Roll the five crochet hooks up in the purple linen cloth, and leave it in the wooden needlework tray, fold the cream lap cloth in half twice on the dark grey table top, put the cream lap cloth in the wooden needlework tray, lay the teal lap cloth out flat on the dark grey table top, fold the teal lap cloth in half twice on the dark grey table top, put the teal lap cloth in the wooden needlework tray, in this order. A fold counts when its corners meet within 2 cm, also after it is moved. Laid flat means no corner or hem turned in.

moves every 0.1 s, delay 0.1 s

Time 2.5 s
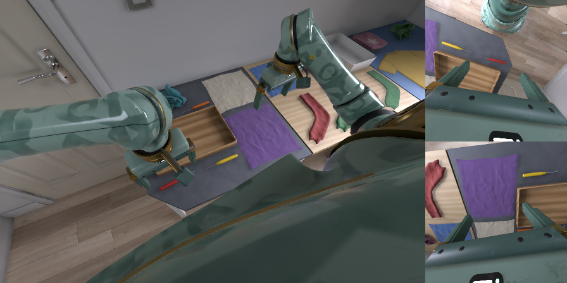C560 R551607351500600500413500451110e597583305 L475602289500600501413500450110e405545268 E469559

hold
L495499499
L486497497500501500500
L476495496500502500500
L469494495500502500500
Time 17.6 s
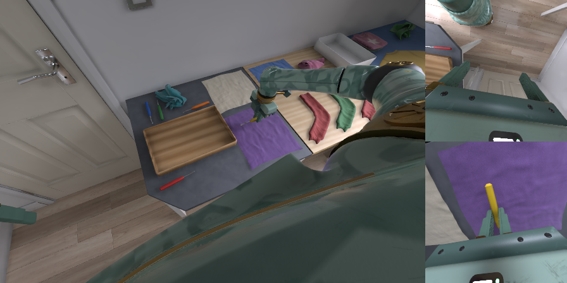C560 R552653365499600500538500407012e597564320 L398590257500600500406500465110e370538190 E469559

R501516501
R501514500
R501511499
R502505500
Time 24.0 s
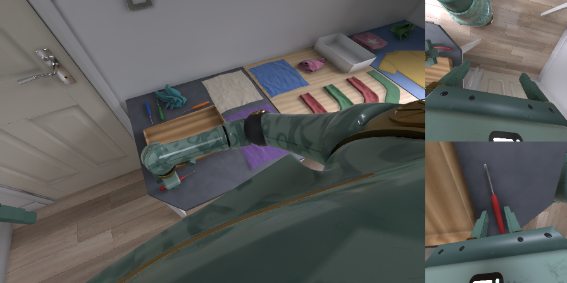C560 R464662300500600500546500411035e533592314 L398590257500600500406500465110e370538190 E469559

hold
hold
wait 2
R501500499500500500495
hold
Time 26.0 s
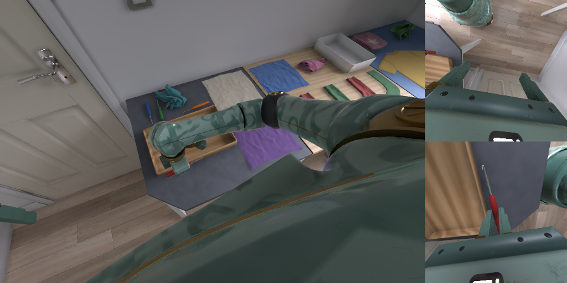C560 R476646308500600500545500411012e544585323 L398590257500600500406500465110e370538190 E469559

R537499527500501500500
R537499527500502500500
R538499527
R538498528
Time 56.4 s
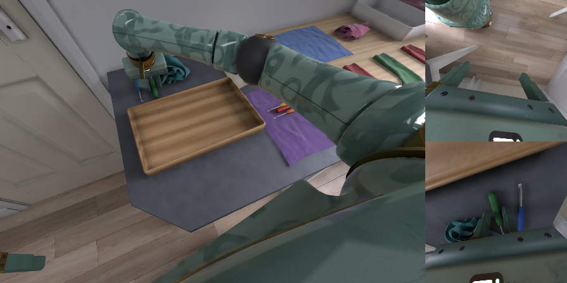C560 R452606367490597524406499467027e525554329 L409593239503600494406501465110e374540177 E469559

R500503499
R500502499
R500502500
R500499500
hold
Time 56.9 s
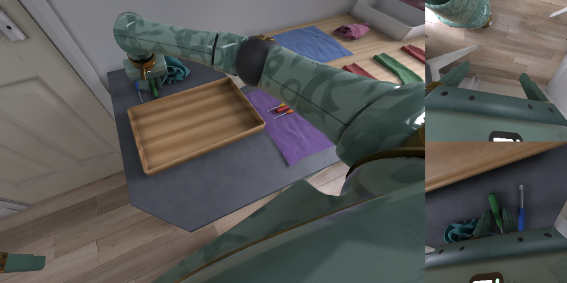C560 R452607367490597524406499467028e525554329 L409593239503600494406501465110e374540178 E469559

hold
hold
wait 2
R501499499500501500480
R501498499
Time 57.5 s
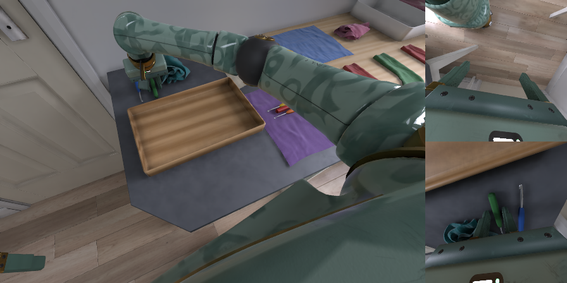C560 R452606367490597524406499467027e525554329 L409593239503600494406501465110e374540177 E469559

R500498500500500500500
R500499500
hold
R501499499500500500495
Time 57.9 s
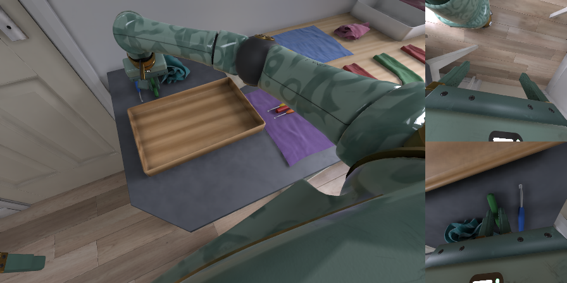C560 R452606367490597524405499467012e525554329 L409593239503600494406501465110e374540177 E469559

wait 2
R500500500
hold
R500498500
R501492499
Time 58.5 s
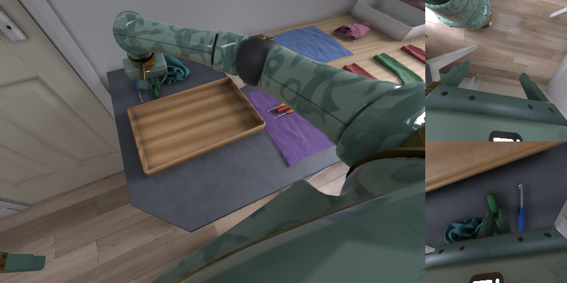C560 R452606367490597524405499467012e525554329 L409593239503600494406501465110e374540177 E469559

R501485499
R501477499
R501472498
R502470498
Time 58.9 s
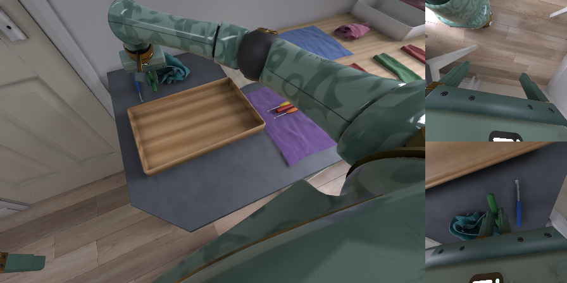C560 R452599366490597524406499467012e525552329 L409593239503600494406501465110e374540177 E469559

R503470497500499500500
R508473496500497500500
R516479495500494500500
R526486494500490500500
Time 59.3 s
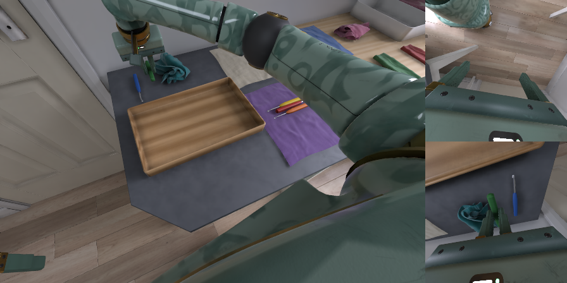C560 R455587365489596524407498464012e528546332 L409593239503600494406501465110e374540178 E469559

R534492492499487500500
R539496491499486499500
R542497490500485499500
R543498489500484499500
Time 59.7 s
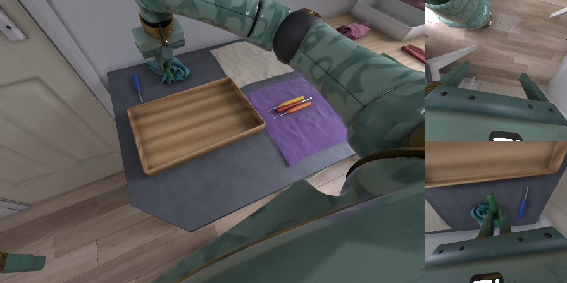C560 R469584361485596522415499447012e544547335 L409593239503600494406501465110e374540177 E469559

R543498490499483500500
R543498490499483499500
R543498489499483499500
R543498489499484499500
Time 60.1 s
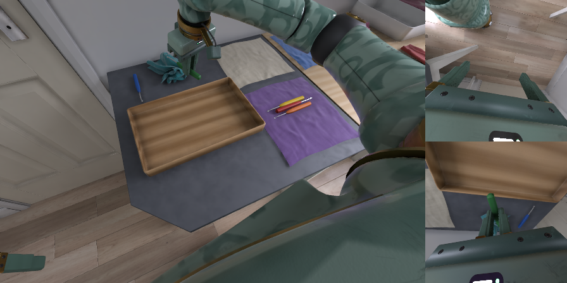C560 R488583356480596518431499428012e564548335 L409593239503600494406501465110e374540177 E469559

R543498490500484500500
R543499490500484500500
R543499490499483499500
R541501492499483499500
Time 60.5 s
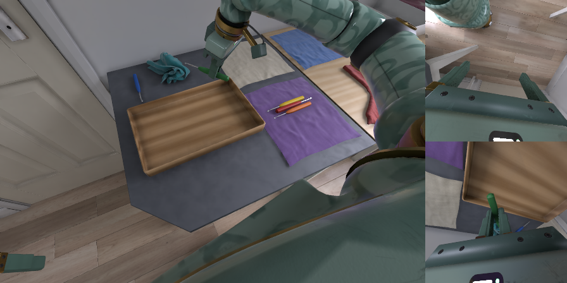C560 R506582351476596512450499413012e584548330 L409593239503600494406501465110e374540177 E469559

R539503495500483499500
R539504496500484499500
R538505496500484500500
R538505497500483500500
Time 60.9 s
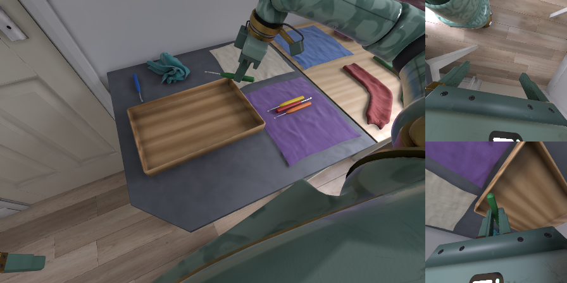C560 R522583349475597506473499404012e600546321 L409593239503600494406501465110e374540177 E469559

R537505497500483499500
R537505497500483499500
R537505497500483499500
R538505497500483500500
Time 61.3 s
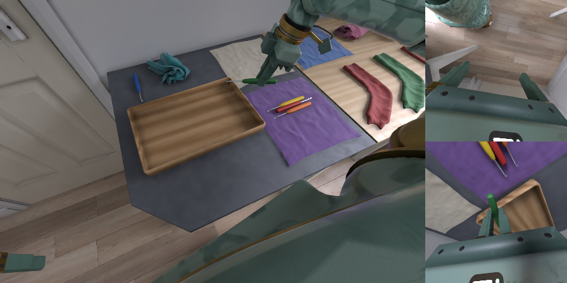C560 R538585347474597499498499400012e612540311 L409593239503600494406501465110e374540177 E469559

R538505497500484500500
R537505497500484499500
R537506497500483499500
R534507498500485499500
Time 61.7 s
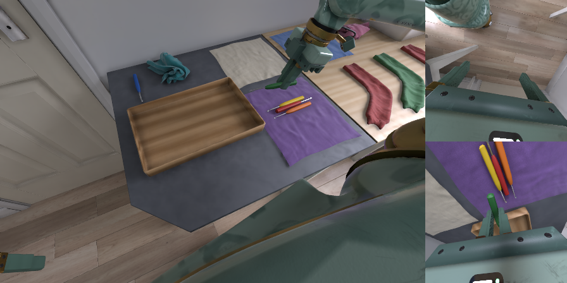C560 R554587345475597493522499402012e620531301 L409593239503600494406501465110e374540177 E469559

R529509498500488500500
R521513499500492500500
R514515500500495499500
R509514501
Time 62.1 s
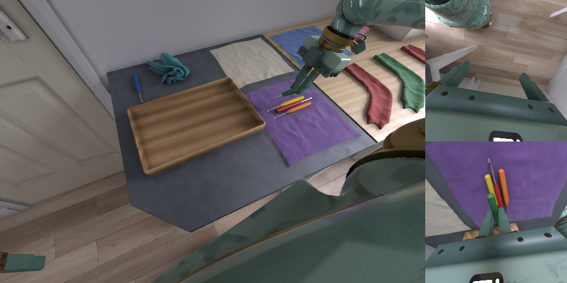C560 R565592345476596489537499407012e623526296 L409593239503600494406501465110e374540178 E469559

R505512500
R503507500
hold
hold
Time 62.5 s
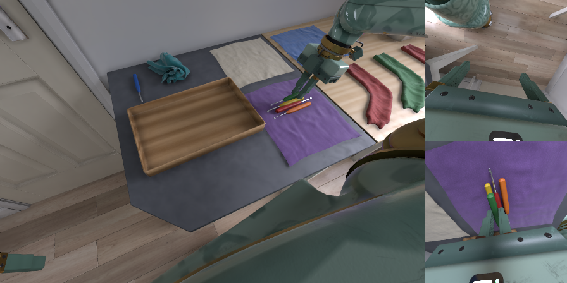C560 R567597345477597489538498407012e623527296 L409593239503600494406501465110e374540177 E469559

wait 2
R500501499
R500502499
R500503500
R500504500
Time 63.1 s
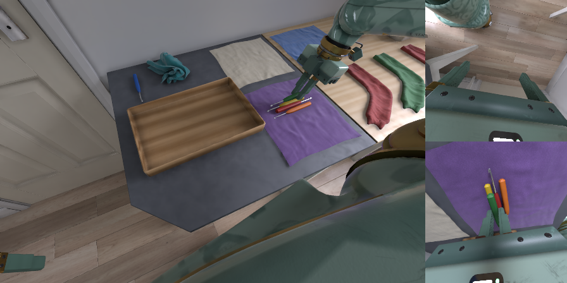C560 R567597345477597489538498407012e623527296 L409593239503600494406501465110e374540178 E469559

R500505500
R500504499
R500504499
R500504499
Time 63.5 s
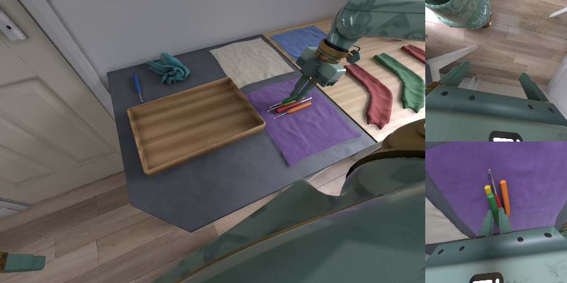C560 R567599345477597489538498407012e623527296 L409593239503600494406501465110e374540177 E469559

R500504500
R500504500
R500504499
R500504499
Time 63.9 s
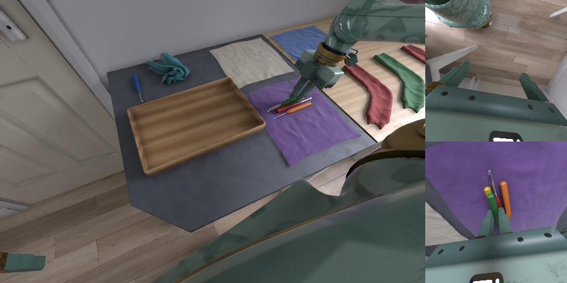C560 R567601345477597489538498407012e622528296 L409593239503600494406501465110e374540177 E469559

R500504500
R500504500
R500504499
R500499499
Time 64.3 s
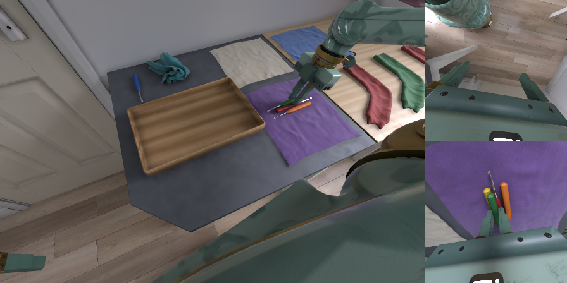C560 R567603345476597489538499407012e622528297 L409593239503600494406501465110e374540178 E469559

R500499500
hold
hold
hold
hold
